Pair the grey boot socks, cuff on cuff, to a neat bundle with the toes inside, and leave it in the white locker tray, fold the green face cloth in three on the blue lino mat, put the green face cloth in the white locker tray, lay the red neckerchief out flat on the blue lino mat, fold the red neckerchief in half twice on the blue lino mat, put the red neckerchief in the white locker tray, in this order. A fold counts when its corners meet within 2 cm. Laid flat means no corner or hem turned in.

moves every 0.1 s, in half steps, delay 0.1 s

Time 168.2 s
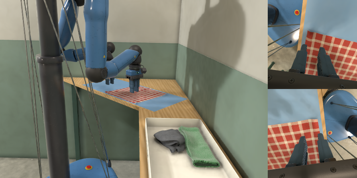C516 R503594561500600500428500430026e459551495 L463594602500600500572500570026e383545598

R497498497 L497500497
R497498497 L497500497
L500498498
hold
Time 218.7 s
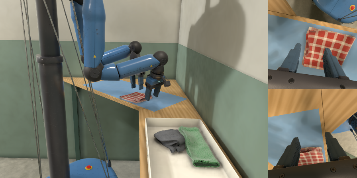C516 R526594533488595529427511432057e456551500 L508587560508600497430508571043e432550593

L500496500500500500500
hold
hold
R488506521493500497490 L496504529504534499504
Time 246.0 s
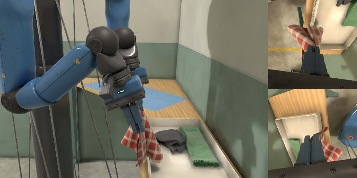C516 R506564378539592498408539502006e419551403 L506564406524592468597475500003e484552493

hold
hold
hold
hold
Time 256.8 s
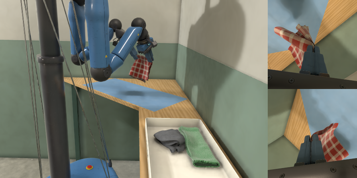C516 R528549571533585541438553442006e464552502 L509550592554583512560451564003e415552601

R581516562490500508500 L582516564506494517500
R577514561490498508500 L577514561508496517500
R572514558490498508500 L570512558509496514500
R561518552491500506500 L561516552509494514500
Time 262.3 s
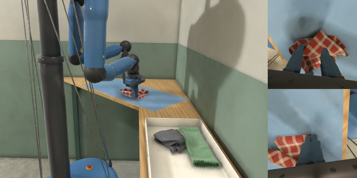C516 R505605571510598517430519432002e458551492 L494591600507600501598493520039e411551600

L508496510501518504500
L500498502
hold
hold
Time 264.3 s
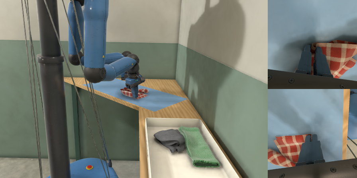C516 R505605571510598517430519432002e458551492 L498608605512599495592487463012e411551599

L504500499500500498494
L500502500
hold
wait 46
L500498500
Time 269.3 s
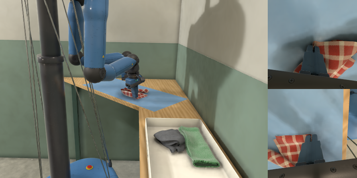C516 R505605571510598517430519432002e458551492 L498608605513599495592486463002e411551599

L497482503502500508500
L491464506505500515500
L490454508508500517500
L492456508505500515495
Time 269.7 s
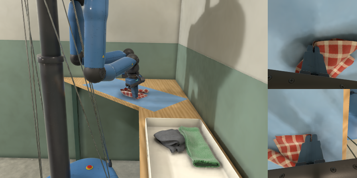C516 R505605571510598517430519432002e458551492 L497602606506600498593494463002e414551599

L495474505504500509500
hold
L498500500500500502500
hold
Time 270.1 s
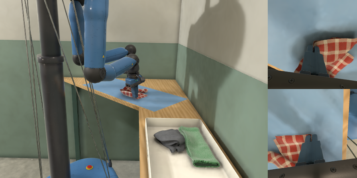C516 R505605571510598517430519432002e458551492 L496598607500600500593500463002e417552600

hold
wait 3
R500496500 L500494498
R500484500e500484500 L500482498e500484500
R500466500e500466500 L500466500e500466500
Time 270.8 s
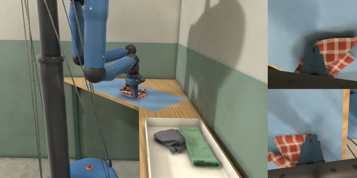C516 R505605571510598517430519432002e458551492 L496597607500600500593500463002e417552600

R500454500e500458500 L500454500e502458500
R500450500e500460500 L500450500e502460500
R500454500e500460500 L500454500e502460500
R500458500e500460500 L500460500e500460500
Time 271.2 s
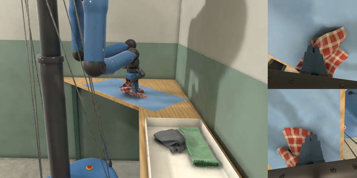C516 R505596571510598517430519432002e458543492 L496588607500600500593500463002e418544600

R500462500e500460500 L500462500e500460500
R500468500e500460500 L500468500e498460500
R498482500e500468498 L500482500e498468500
hold
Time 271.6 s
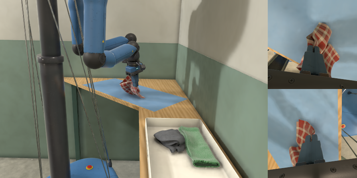C516 R505587571510598517430519432002e458534493 L496580607500600500593500463002e418535600

hold
hold
hold
hold
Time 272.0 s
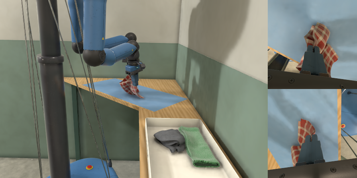C516 R505587571510598517430519432002e458532492 L496579607500600500593500463002e417533600

hold
hold
hold
hold
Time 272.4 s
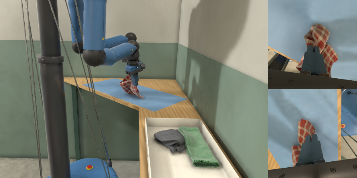C516 R505587571510598517430519432002e458532492 L496579607500600500593500463002e417533600

hold
R500484490495500503500 L477486499500478498500
R500470480489500506500 L456472495499454496500
R499464478487500507500 L450468495499446494500
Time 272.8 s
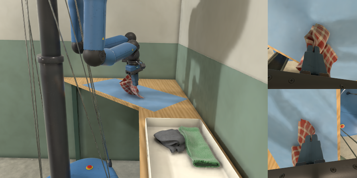C516 R505586571509598516429518431002e458532493 L496579607500600500594500465002e415533600

R497466478487500507500 L450468495497446495500
R497466478487500507500 L448470495497446497500
R496468474487500507500 L447472493497446497500
R493472469489500506500 L439476485500448498500
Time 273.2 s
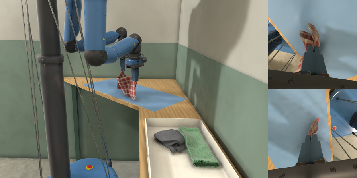C516 R504578565504600507429507430002e459533495 L483571605505600500599495511002e403531598

R486476464 L431480476498452502500
R478482456 L422486470497454505500
R473484451 L414490464497456507500
R472486449 L411492460497456507500
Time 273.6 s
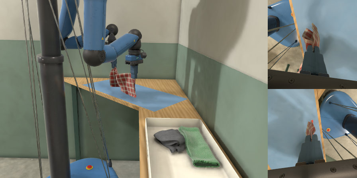C516 R502572557501600502429502430002e457532492 L468567601504600500588496547002e388527600

R473488451500500498500 L418494463497458507500
R483494471 L450498478499474504500
R496498493 L484500493
hold
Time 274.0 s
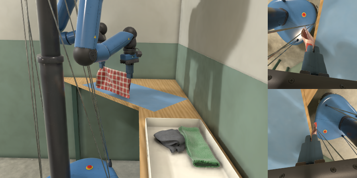C516 R496570548502600502429503430002e450530483 L452565594501600500573499569002e374520609

hold
hold
hold
hold
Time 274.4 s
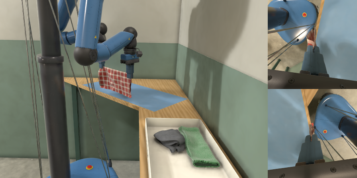C516 R497570548502600502429503430002e450530483 L452565594500600500572500570002e374520609

L498500498
L500500498
R500500500
hold
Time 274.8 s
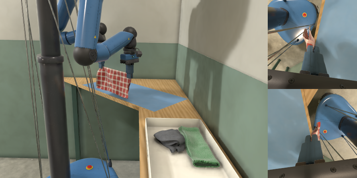C516 R496570548502600502429503430002e450530483 L451565593500600500572500570002e374520610

hold
hold
hold
hold
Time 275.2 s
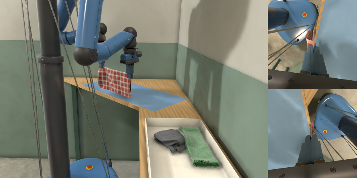C516 R496570548502600502429503430002e450530483 L452565593500600500572500570002e374520610

hold
hold
hold
hold
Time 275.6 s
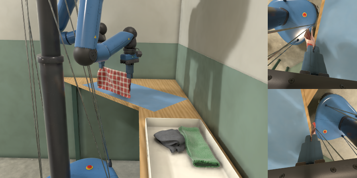C516 R496570548502600502429503430002e450530483 L452565593500600500572500570002e374520610

hold
hold
hold
hold
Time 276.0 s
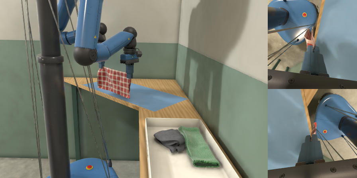C516 R496570548502600502429503430002e450530483 L451565593500600500572500570002e374520610

hold
hold
hold
hold
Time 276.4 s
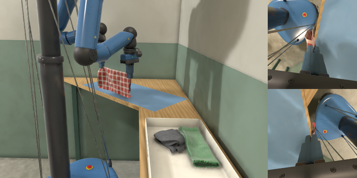C516 R496570548502600502429503430002e450530483 L451565593500600500572500570002e374520610

hold
hold
hold
hold
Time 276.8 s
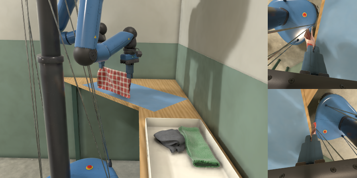C516 R496570548502600502429503430002e450530483 L451565593500600500572500570002e374520610

hold
hold
hold
R490530490493500508500 L490530492495500505500
R482560482487500513500 L482560483490500510500
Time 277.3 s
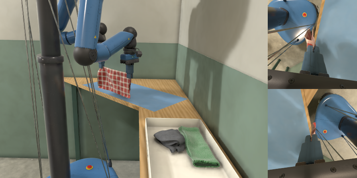C516 R496570548502600502429503430002e450530483 L451565593500600500572500570002e374520610

R487568487485500514500 L487568488488500511500
R497564497488500513500 L500564498488500511500
R510550510492502510500 L515552513492500508500
R526536523495500505500 L529540528495500505500
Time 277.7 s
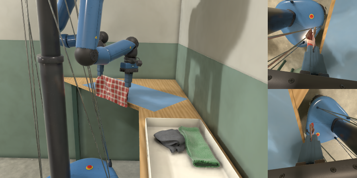C516 R494584545492599492429489430002e452531485 L449579591492599492572511569002e375521606

R536526533497500503500 L539530538497500503500
R539520538 L544524544498500502500
R542516540498500500500 L547524545
R542516540498500502500 L544524544498500502500
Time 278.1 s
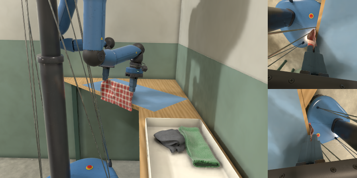C516 R500590551489599489429484431002e458532495 L456586598489599489571516568002e384526596

R540518540498500502500 L542524542
R537520537 L542524542
R536520535 L542524540
R536520535500500500500 L539526537500500502500
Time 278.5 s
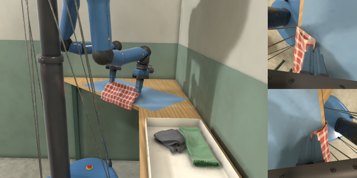C516 R509594559487598488429482431002e467533505 L466592607488598487571518568002e397530594

R536522535 L536528535
R534522533498500500500 L537526537
R534522535 L537526537500498500500
R536522535 L537528537
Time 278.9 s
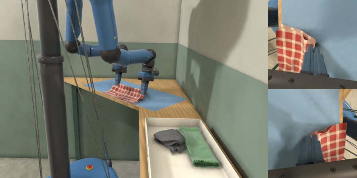C516 R517600568487598487430481431002e474531515 L475599617487598487571518568002e409532596

R536522533 L539526537500500500500
R531520530500500500500 L536524533
R520510518 L521514522500500500500
R508502507 L506504507
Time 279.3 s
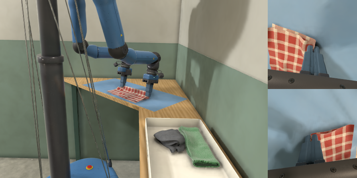C516 R525605575486598486430481432002e483528524 L484605625486598487570519568002e420533600

hold
hold
hold
hold
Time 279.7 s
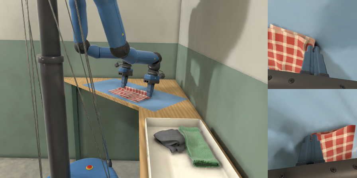C516 R526605576487598487430481432002e484527525 L484605625487598487571519568002e421533601

R500500500
L502500502
hold
hold
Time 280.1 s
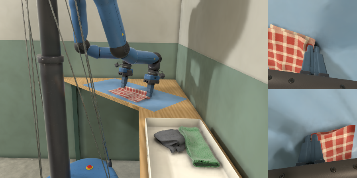C516 R526605576487598487430481432002e484527525 L485605626487598487570519568002e421533601

hold
R500500500500500500540 L498500500500500500540
R500500500
L500500500
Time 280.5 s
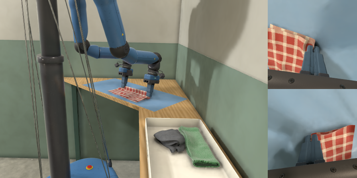C516 R526605576487598487430481432002e484527525 L484605626487598487571519568002e421533601

hold
hold
hold
hold
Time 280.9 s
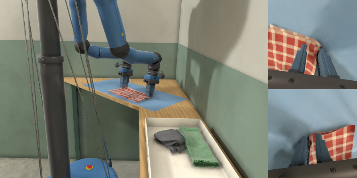C516 R526605576487598487430481432027e484527525 L485606626486598487570519568035e421533601

hold
R500490502503500497500 L502488502503500495500
R503472503512500489500 L503470503512500489500
R505458503517500484500 L502458502517500484500
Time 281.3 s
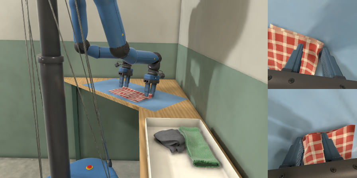C516 R526605576487598488429482431042e483528524 L485604626488598488571517569042e420533600

R503454503517500482500 L502454502517500482500
R503464503513500485500 L503464503513500485500
R500484502 L503484503
L502498502
